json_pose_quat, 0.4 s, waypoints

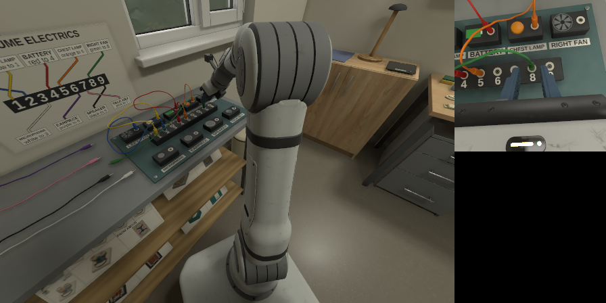R 640 -82 891, 57 26 -78, 40 -92 -1, 30. Base. Camera -3 116 1245, 63 -29 -71, -42 -91 0
{"arm": {"position": [0.640, -0.082, 0.891], "rotation": [0.073, -0.923, -0.190, -0.327], "gripper": 0.030}, "base": [0.000, 0.000, 0.000]}

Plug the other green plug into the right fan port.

{"arm": {"position": [0.621, -0.046, 0.965], "rotation": [0.110, -0.959, -0.075, -0.248]}}
